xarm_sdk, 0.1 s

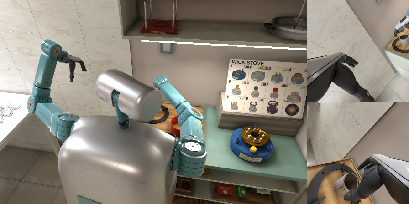R 623 87 117, 0 -1 -100, 80 60 0, 52, tips 15 1 125, 15 92 125, 6 44 74. L 432 449 357, 0 0 -100, -100 0 0, 96, tips 15 12 123, 21 -106 124, 4 -106 125. Base. Camera -368 -271 940, 74 26 -62, 32 -95 -2
right.set_servo_cartesian([623.2, 86.7, 116.5, -179.9, 0.3, 127.1])
right.set_gripper_position(462)
right.move_thumb(14.9, 0.8, 124.6)
right.move_index(15.1, 92.3, 125.3)
right.move_middle(6.3, 43.5, 74.0)
left.set_servo_cartesian([431.8, 448.7, 356.8, 180.0, 0.0, -90.0])
left.set_gripper_position(850)
left.move_thumb(15.2, 11.9, 123.1)
left.move_index(21.2, -105.6, 124.3)
left.move_middle(4.1, -106.2, 125.3)
base.move(0.0, 0.0, 0.0)

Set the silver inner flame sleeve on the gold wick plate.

right.set_servo_cartesian([624.4, 85.2, 107.5, -180.0, 0.2, 127.1])
right.set_gripper_position(442)
right.move_thumb(14.9, 2.8, 124.6)
right.move_index(15.1, 89.3, 125.3)
right.move_middle(6.3, 43.5, 74.1)
left.set_servo_cartesian([431.7, 448.9, 356.9, 180.0, 0.0, -90.0])
base.move(-0.1, -0.2, 0.0)
